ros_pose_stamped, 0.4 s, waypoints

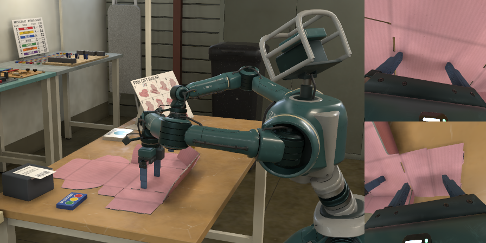R 520 -147 56, 1 22 -97, 8 -97 -22, 84. L 518 91 15, 1 0 -100, 2 -100 0, 110. Base. Camera -152 1648 660, 33 -91 -25, -94 -34 1
right_pose: {position: {x: 0.5200, y: -0.1472, z: 0.0561}, orientation: {x: -0.993, y: -0.039, z: -0.008, w: 0.112}}
right_gripper: {position: 0.0836}
left_pose: {position: {x: 0.5178, y: 0.0908, z: 0.0148}, orientation: {x: 1.000, y: 0.011, z: 0.005, w: 0.000}}
left_gripper: {position: 0.1097}
base: {forward: 0.0000, left: 0.0000, turn_left: 0.000}

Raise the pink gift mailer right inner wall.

right_pose: {position: {x: 0.5010, y: -0.1866, z: 0.0556}, orientation: {x: -0.999, y: -0.043, z: -0.008, w: 0.026}}
right_gripper: {position: 0.1100}
left_pose: {position: {x: 0.5156, y: 0.0917, z: 0.0008}, orientation: {x: 1.000, y: 0.001, z: 0.000, w: 0.000}}
left_gripper: {position: 0.1100}
base: {forward: 0.0002, left: -0.0002, turn_left: 0.000}
